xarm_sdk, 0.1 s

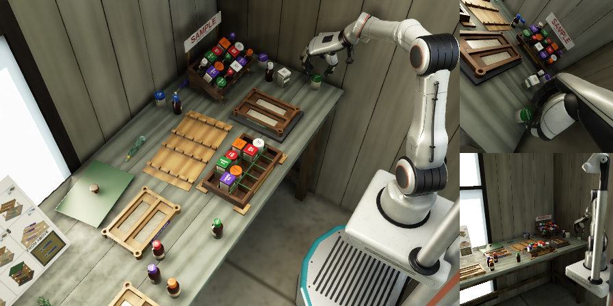R 565 -383 97, 3 -18 -98, 98 18 0, 46, tips 21 33 177, 34 100 178, 9 100 178, -14 57 94, -30 55 85. Base. Camera 104 950 1288, 35 -52 -78, -84 -55 -1
arm.set_servo_cartesian([564.7, -382.5, 97.1, -179.9, 10.6, 100.6])
arm.set_gripper_position(286)
arm.move_thumb(21.4, 32.9, 176.5)
arm.move_index(34.1, 99.6, 177.6)
arm.move_middle(9.0, 100.4, 178.1)
arm.move_ring(-13.7, 57.1, 93.5)
arm.move_little(-30.0, 55.2, 84.5)
base.move(0.0, 0.0, 0.0)

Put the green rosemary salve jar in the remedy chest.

arm.set_servo_cartesian([564.2, -383.1, 91.2, -180.2, 11.3, 100.4])
arm.set_gripper_position(288)
arm.move_thumb(21.5, 32.5, 176.5)
arm.move_index(34.1, 99.7, 177.6)
arm.move_middle(9.0, 100.5, 178.1)
arm.move_ring(-13.8, 56.4, 93.2)
arm.move_little(-29.8, 55.2, 84.7)
base.move(0.1, 0.1, 0.0)
